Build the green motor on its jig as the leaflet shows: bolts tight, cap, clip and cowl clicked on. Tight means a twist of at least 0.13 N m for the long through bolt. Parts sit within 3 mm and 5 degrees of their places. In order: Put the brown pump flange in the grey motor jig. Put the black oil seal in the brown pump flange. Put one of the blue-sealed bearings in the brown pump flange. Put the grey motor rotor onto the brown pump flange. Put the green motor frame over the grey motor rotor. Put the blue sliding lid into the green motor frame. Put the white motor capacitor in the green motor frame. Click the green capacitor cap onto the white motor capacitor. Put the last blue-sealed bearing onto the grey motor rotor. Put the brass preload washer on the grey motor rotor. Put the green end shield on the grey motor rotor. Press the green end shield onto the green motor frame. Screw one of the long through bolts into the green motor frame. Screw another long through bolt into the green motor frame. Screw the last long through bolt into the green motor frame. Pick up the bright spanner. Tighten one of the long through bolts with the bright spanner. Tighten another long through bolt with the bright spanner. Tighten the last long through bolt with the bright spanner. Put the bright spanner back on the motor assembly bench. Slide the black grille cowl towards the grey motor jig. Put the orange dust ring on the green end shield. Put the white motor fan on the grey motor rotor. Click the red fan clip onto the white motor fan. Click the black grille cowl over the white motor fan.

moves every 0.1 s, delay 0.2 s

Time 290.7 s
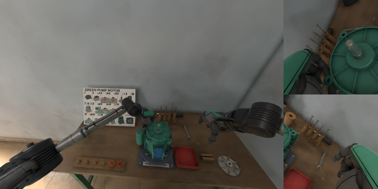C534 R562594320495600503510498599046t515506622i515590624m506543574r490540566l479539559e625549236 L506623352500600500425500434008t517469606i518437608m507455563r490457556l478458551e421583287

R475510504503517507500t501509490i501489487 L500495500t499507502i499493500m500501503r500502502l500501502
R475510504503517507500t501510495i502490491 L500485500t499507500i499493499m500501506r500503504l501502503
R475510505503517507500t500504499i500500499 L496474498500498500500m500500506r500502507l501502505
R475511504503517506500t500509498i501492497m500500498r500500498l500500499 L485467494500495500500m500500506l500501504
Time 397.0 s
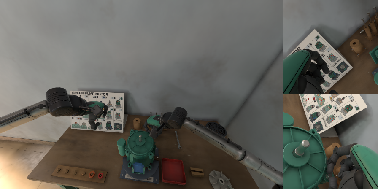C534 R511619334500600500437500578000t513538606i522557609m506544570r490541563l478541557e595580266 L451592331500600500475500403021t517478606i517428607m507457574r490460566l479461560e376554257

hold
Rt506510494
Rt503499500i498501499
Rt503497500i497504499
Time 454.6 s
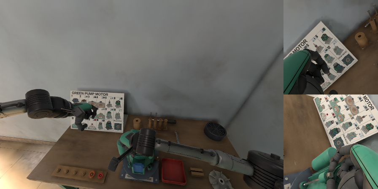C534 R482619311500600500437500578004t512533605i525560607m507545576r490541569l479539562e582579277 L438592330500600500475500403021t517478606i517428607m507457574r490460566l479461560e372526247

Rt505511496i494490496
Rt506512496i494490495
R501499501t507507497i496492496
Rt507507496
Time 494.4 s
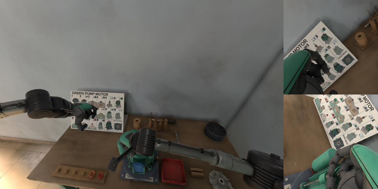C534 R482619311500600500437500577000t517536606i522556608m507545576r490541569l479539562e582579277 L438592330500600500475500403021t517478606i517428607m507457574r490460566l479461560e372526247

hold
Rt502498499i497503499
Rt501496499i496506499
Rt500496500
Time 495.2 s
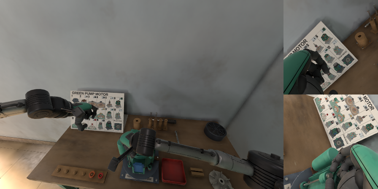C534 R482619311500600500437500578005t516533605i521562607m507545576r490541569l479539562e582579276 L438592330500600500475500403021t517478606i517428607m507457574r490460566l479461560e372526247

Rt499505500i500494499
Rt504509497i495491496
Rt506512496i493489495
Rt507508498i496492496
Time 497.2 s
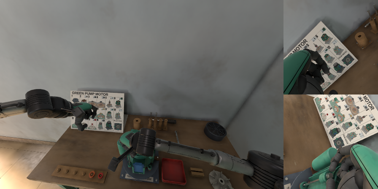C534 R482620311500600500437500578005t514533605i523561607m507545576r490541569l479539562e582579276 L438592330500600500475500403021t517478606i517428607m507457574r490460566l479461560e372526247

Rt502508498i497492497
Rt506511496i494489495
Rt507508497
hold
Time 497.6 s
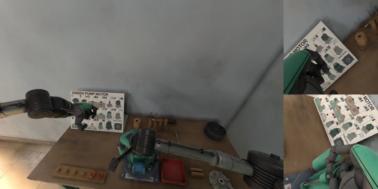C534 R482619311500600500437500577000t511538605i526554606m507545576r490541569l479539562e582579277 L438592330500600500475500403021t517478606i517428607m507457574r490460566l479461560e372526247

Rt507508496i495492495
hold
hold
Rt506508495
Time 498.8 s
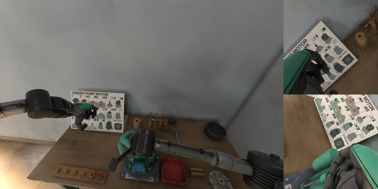C534 R482619311500600500437500578003t520534605i518559607m507545576r490541569l479539562e582579277 L438593330500600500475500403021t517478606i517428607m507457574r490460566l479461560e372526247

Rt491501500i508498500
Rt490502500i508496500
Rt494503500i505495500
R500500500t500506499i499493498
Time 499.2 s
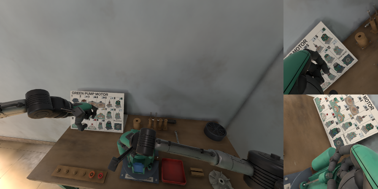C534 R482619311500600500437500578003t511534605i526559607m507545576r490541569l479539562e582579277 L438592330500600500475500403021t517478606i517428607m507457574r490460566l479461560e372526247

Rt505510497i495490496
Rt507511496i494490495
Rt507507497
hold
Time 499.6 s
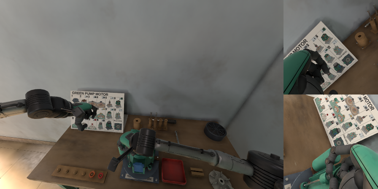C534 R482619311500600500437500578000t511538606i526554607m507545576r490541569l479539562e581579277 L438592330500600500475500403021t517478606i517428607m507457574r490460566l479461560e372526247

Rt507508495
hold
Rt507509495
Rt507509494
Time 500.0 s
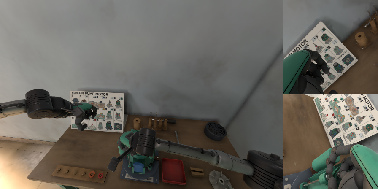C534 R482619311500600500437500577000t513537606i525554607m507545576r490541569l479539562e582579277 L438593330500600500475500403021t517478606i517428607m507457574r490460566l479461560e372526247

Ri495492494
Rt506510494
hold
Rt502499500i500502500
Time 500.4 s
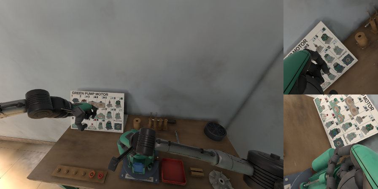C534 R482619311500600500437500578000t517536606i518556608m507545576r490541569l479539562e582579277 L438592330500600500475500403021t517478606i517428607m507457574r490460566l479461560e372526247

Rt502497500i500505500
Rt501497500
Rt497498500i503503500
Rt492500500i506500500
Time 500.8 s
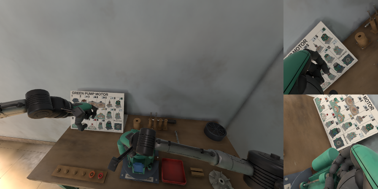C534 R482620311500600500437500578004t519533605i519560608m507545576r490541569l479539562e582579276 L438592330500600500475500403021t517478606i517428607m507457574r490460566l479461560e372526247

Rt490501500i509497500
Rt492502500i506496500
Rt498504499i502494498
Rt503508498i496491497
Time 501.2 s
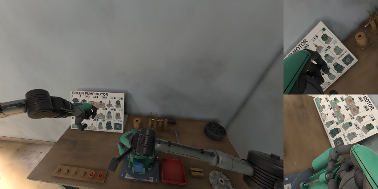C534 R482619311500600500437500577003t510534605i527558608m507545576r490541569l479539562e582579277 L438592330500600500475500403021t517478606i517428607m507457574r490460566l479461560e372526247

Rt506511496i494489495
Rt507508498
Rt507508497
Ri495492494
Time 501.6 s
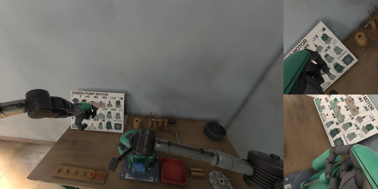C534 R482619311500600500437500578000t511537606i526553607m507545576r490541569l479539562e582579277 L438592330500600500475500403021t517478606i517428607m507457574r490460566l479461560e372526247

Rt507508495
hold
Rt507509494
Rt507510494
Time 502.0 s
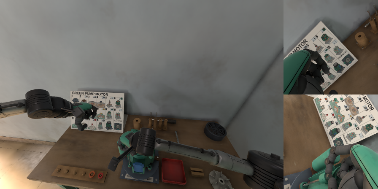C534 R482619311500600500437500578000t513536606i526554607m507545576r490541569l479539562e582579277 L438593330500600500475500403021t517478606i517428607m507457574r490460566l479461560e372526247

Rt507510494
Ri494493495
Rt503499499i492504500
Rt503498499i494505500
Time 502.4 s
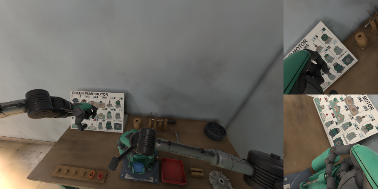C534 R482619311500600500437500578000t516536606i526554607m507545576r490541569l479539562e582579276 L438593330500600500475500403021t517478606i517428607m507457574r490460566l479461560e372526247

Rt502497500i499505500
Rt499497500i501504500
Rt494499500i505501500
Rt490501500i508498500
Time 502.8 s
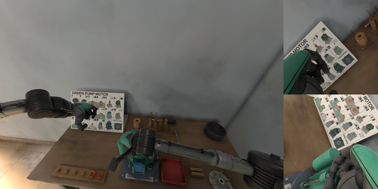C534 R482620311500600500437500578005t519533605i519561608m507545576r490541569l479539562e582579276 L438592330500600500475500403021t517478606i517428607m507457574r490460566l479461560e372526247

Rt490502501i508496500
Rt495503500i504495499
Rt501507498i498493497
Rt506511496i494490495
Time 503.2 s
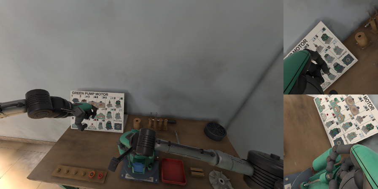C534 R482619311500600500437500577002t509534606i528557607m507545576r490541569l479539562e582579277 L438592330500600500475500403021t517478606i517428607m507457574r490460566l479461560e372526247

Rt507511496i494490495
Rt508507497i496492496
hold
Rt507508496i496492495
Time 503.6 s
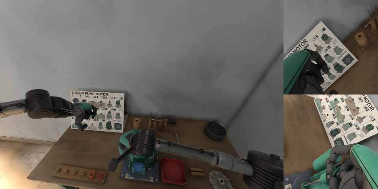C534 R482619311500600500437500577000t511538606i525554607m507545576r490541569l479539562e582579277 L438592330500600500475500403021t517478606i517428607m507457574r490460566l479461560e372526247

Rt506508495i495492494
hold
Rt505508495i495492494
Rt505508496
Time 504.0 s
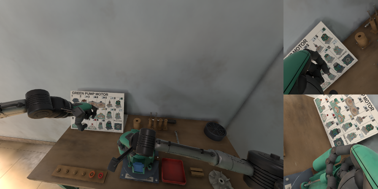C534 R482619311500600500437500577000t516538605i526553607m507545576r490541569l479539562e582579277 L438592330500600500475500403021t517478606i517428607m507457574r490460566l479461560e372526248

hold
Rt504509495i501492495
Rt499500500i501497498
Rt499495501i499504500
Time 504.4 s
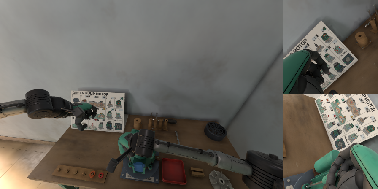C534 R482619310500600500436500577000t520541603i519553606m507545576r490541569l479539562e582580277 L438593330500600500475500403021t517478606i517428607m507457574r490460566l479461560e373526248

Rt499491502i498509501
Rt499492502
hold
Rt498498501
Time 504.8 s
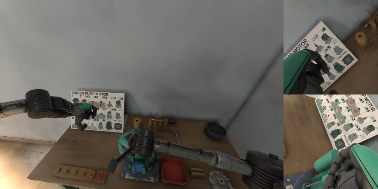C534 R482619311501600500437500578004t520534604i518560607m507545576r490541569l479539562e582579277 L438592330500600500475500403021t517478606i517428607m507457574r490460566l479461560e373526248

Ri501500500
Rt501500500i500500501
Rt500499501i500501501m500499499r500500499l500500499
Rt499499501i499501500m499499498r500500498l500500498
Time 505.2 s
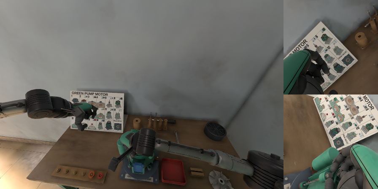C534 R482620311500600500437500578006t518532605i519562607m507545576r490541569l479539562e582579276 L438592330500600500475500403021t517478606i517428607m507457574r490460566l479461560e372526247

hold
R500501500500498500500t499505501i500495500
R500502500500494500500
R500502501500491500500t500504500i501495500
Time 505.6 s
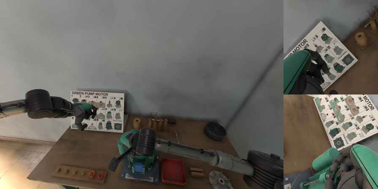C534 R482620311500600500437500577007t518532606i518562608m506544575r490541567l478539560e582579276 L438593330500600500475500403021t517478606i517428607m507457574r490460566l479461560e372526247

R500502501500490500500t500499499i500497498r500500499
R500502501500492500500t500504497i501494496m500500498r500500497l501500498
Rt501508495i502490494m500500497l501500497
Rt501510495i502490494m500500497r500500497
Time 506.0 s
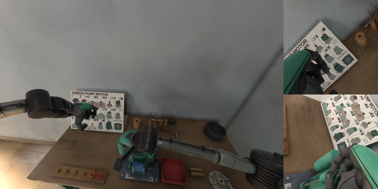C534 R482620311500600500427500569003t518534606i518560608m506543574r490541565l479539560e583578277 L438592330500600500475500403021t517478606i517428607m507457574r490460566l479461560e372526247

Ri502489494m500500497r500500497l501500497
Rm500500497r500500497
Rt501510496m500500497r500500497l500500498
Rm500500497r500500497l500500498
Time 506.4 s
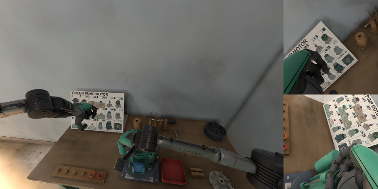C534 R482620311500600500427500568002t518534605i518559608m506544570r491540562l479539556e583578277 L438592330500600500475500403021t517478606i517428607m507457574r490460566l479461560e372526247

R500501500500501500500m500500497l500500498
R501501500500508500500m500500497r499501497l500501498
R501501500500515500500
R501501500500519500500m500501498l500501498
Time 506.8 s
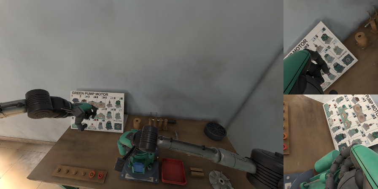C534 R482620311500600500429500571002t517535606i518559608m506544566r490541558l479540553e583578277 L438592330500600500475500403021t517478606i517428607m507457574r490460566l479461560e372526247

R501501500500520500500
R501501500500521500500m500501498r500501499l500501499
R501501499500520500500e487507500
R500501499500513500500
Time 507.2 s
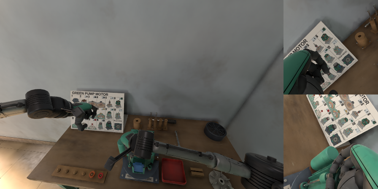C534 R482620311500600500447500585003t517534606i518559608m506545564r490541557l478541552e580581276 L438592330500600500475500403021t517478606i517428607m507457574r490460566l479461560e372526247

Rr500501499
hold
hold
hold
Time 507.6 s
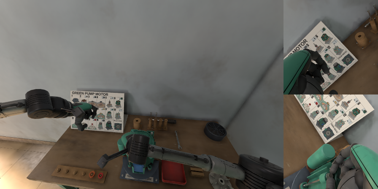C534 R482620311500600500460500592002t516535606i518559608m506545563r490543556l478542551e577583276 L438592330500600500475500403021t517478606i517428607m507457574r490460566l479461560e372526247

Rt501506498i501494497
Rt500501500i500499500
Rt500499500i500501500
Rt500498500i500502500
Rt500497501i500503500
Rt500496501
hold
Rt500497501
R500500500500497500500
R500499500500489500500
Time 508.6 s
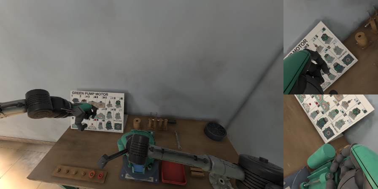C534 R482620311500600500460500592007t516531605i518562608m506545563r490543556l478542551e577583276 L438592330500600500475500403021t517478606i517428607m507457574r490460566l479461560e372526247

R500499500500483500500
R500499501500480500500
R500500501500480500500
R500500501500480501500t501500500i500501500m500499503r500499502l500499502
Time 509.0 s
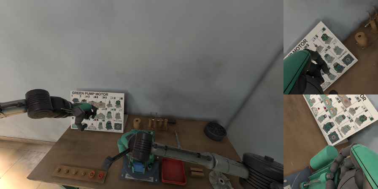C534 R482620311500600500446500584008t516530606i518562608m506545563r490543556l478542551e579582276 L438592330500600500475500403021t517478606i517428607m507457574r490460566l479461560e372526247

R499499500500481501500t501501500m500499505r500499504l501498502
R499499500500484500500m500500506l501498503
R500500500500489500500m500500505l501498503e505491504
R500500501r500500502l500500502
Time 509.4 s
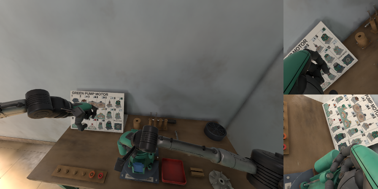C534 R482620311500600500425500567009t517530607i518563608m506544566r490541559l478540553e583578277 L438592330500600500475500403021t517478606i517428607m507457574r490460566l479461560e372526247

Rl500500502
Rr500500502
hold
Rt501501500i500499500m500500504r500499505l500500503
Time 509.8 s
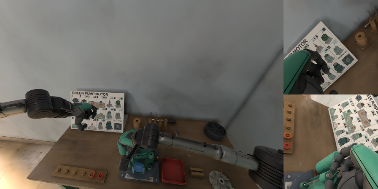C534 R482620311500600500421500561009t517530607i518563608m506544570r490541562l478539556e585576278 L438592330500600500475500403021t517478606i517428607m507457574r490460566l479461560e372526247

Ri500495500r500499504
hold
Ri500495500m500500501
hold
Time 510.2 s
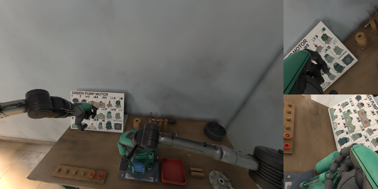C534 R482620312500600500421500562007t518530607i518560608m506544574r490540566l478539559e585576278 L438592330500600500475500403021t517478606i517428607m507457574r490460566l479461560e372526247

Rt500504498i501496498
Rt501509496i502493495m500500497r500500497l501500498
Rt501513494i502489493
Rt501512494m500500497r500500497l501501497
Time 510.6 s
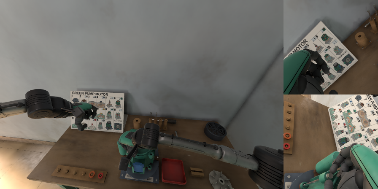C534 R482620312500600500421500562006t518530607i518559609m506544574r490540566l478539559e585576278 L438592330500600500475500403021t517478606i517428607m507457574r490460566l479461560e372526247

Rm500500497r500500497
Rm500500497r500500497l501500498
Rm500500497r500500497l500500498
hold
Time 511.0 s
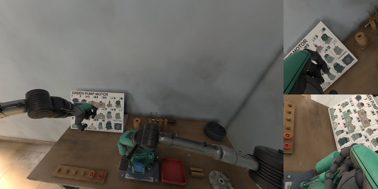C534 R482620312500600500421500562006t518531607i518560609m506544569r490540561l479540556e585576278 L438592330500600500475500403021t517478606i517428607m507457574r490460566l479461560e372526247

Rm500500497r500501497l500500498
R500500500500501500500
R500500500500508500500m500500497r500501498l500501498
R500500500500515500500
R500500500500520500500m500501498r499501498
